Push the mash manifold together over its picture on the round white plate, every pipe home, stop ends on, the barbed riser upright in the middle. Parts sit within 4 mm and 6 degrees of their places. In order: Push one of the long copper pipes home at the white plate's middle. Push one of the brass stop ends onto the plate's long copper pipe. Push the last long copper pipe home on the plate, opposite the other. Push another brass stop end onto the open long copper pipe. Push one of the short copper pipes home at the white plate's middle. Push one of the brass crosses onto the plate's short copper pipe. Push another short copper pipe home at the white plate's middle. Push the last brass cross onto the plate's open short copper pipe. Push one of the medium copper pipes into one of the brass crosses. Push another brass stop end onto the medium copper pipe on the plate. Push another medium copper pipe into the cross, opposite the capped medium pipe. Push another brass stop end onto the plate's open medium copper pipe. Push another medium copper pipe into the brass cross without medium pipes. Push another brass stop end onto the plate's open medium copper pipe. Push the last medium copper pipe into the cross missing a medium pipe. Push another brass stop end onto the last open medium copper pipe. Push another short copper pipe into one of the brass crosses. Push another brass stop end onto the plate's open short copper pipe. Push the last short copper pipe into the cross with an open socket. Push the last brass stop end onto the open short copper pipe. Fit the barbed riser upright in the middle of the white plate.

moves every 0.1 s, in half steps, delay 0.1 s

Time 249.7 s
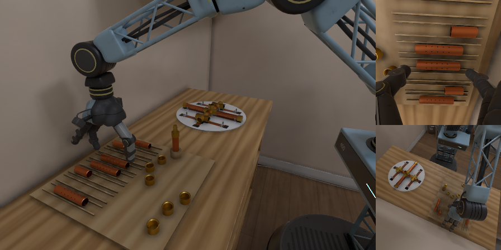C528 R443593386499600500410499543113t500431676i530625657m500567678r470624658e551483369

R500532500
R500532500
R501528502500498500500t500503500m500499500
R501516502t500506500m500495500
hold
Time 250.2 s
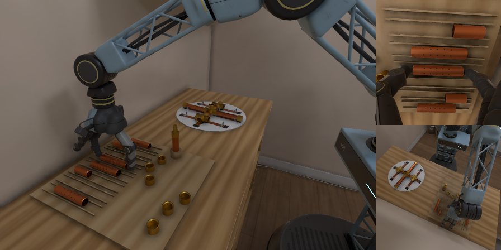C528 R443601387499600500409499542112t500432676i530625657m500567678r470624658e548486370

Rm500495500
R500500500t500502500m500495500
Rm500495500
Rt500498500m500499500
Rt500504500i500497502m500491500r500499500
Rt500511501i500494505m500482500r500496504
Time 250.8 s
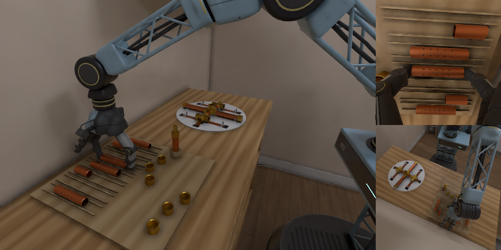C528 R443601386499600500409499542103t500435676i530625657m500561678r470624658e548486370

Rt500516500i500493506m500476499r500492506
Ri500492506m500478499r500492506
R500494500t500518499i500492506m500476498r500492506
R503486503t500518500i500492506r500492505
R512468518501502502500i500492505r500492505
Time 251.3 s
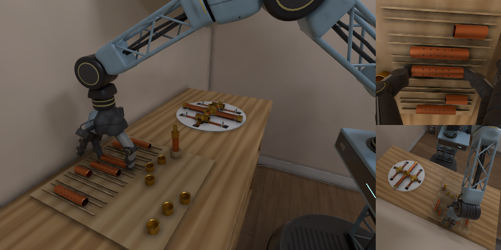C528 R443601386499600500409499542099t500437676i530614665m500559678r470613667e548486370

R525456541t500517500i500492505m500475498r500492505
R542460569500504500500i500492505r500492505
R557476590499504498500i500492505r500492504
R564492602499506498500i500492505r500495502
R566496604500506500500i500494503r500497501
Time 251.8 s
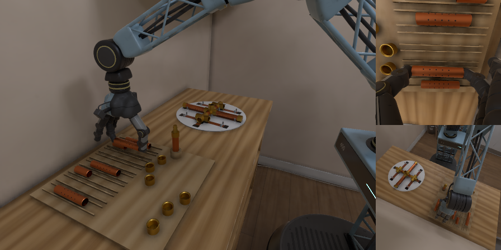C528 R453593402499600500411499545099t500436676i530602673m500559678r470600674e555477375

R566500604500506500500r500496502e529472536
R566500604e526476535
R564500605502504499500i500498501e525478541
R564502605502506499500e524482545
R563516601502506499500
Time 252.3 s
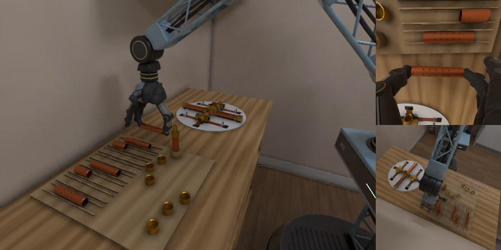C528 R470593429499600500413499549099t500437676i530597676m500559678r470595676e563469386

R558532592502506499500
R542532569
R528524544500502500500
R514512520
hold
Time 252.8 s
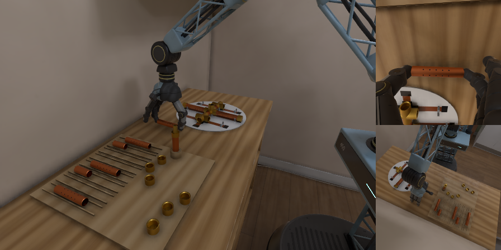C528 R481600447499600500415499552099t500437676i530596676m500559678r470595676e566469396

hold
hold
R498502501
R498506501
R500514500
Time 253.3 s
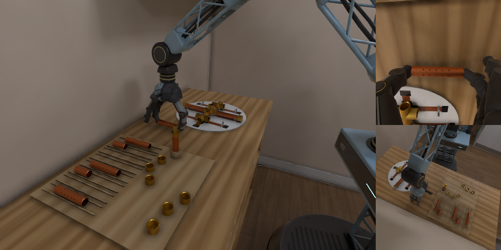C528 R481600447499600501414499552099t500437676i530596676m500559678r470595676e566469396

R500518500
R500514500
R498508501t500514500i500499500m500481499
Rt500504500m500494500
Rt500499500i500501500m500501500
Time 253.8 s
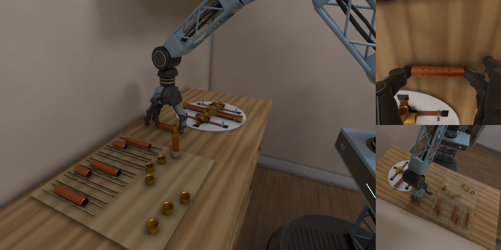C528 R481603447499600501414499552100t500436676i530595676m500559678r470595676e564470397

R500498500499500498500i500501500
Rt500499500
R500500500500500500500t500499500m500500501
Rt500497501m500502500
Rt500496501m500503500
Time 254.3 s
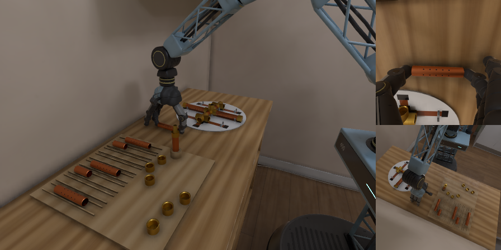C528 R481603447499600500414499552105t500434676i530596676m500562678r470595676e564470397

Rt500498501m500502500
R500494500t500496500i500513493m500504500r500513493
R500488500500502500500t500495500i500517490m500507500r500517491
R500482500500514500500i500516490r500517490
R500484500500528500500t500493499i500519486m500498499r500520485
R502490499500544500500t500498499m500492499
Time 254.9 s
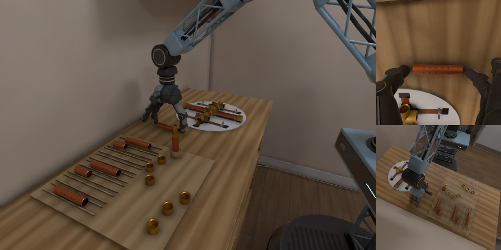C528 R481601447499600500416499555117t500428677i530610668m500569678r470610669e565470396

R502496499499554498500t500503499i500510492m500489500
R502498499499552498500t500509499m500489500
R500500500500546500500t500511500m500488501
R500500500500546500500t500511500m500488500
R502500499500548500500t500510500m500488500
